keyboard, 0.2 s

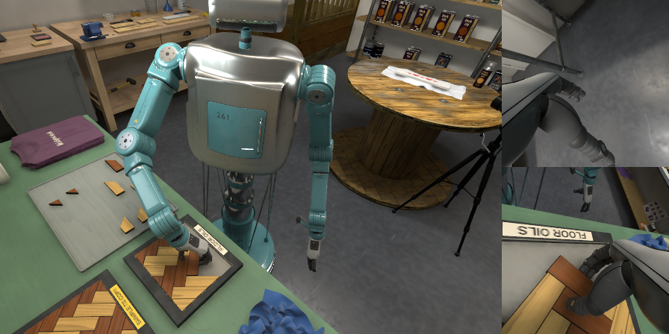R -137 845 485, -23 97 -1, 97 23 2, 46, tips 16 17 125, 24 78 126, 7 78 125. L 358 1105 672, 31 91 27, 20 -34 92, 96, tips 15 12 123, 21 -106 124, 4 -106 125. Base. Camera 1680, 4 66 75, 100 -7 0

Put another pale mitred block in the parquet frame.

R> d3 r1 w1 l1 x1
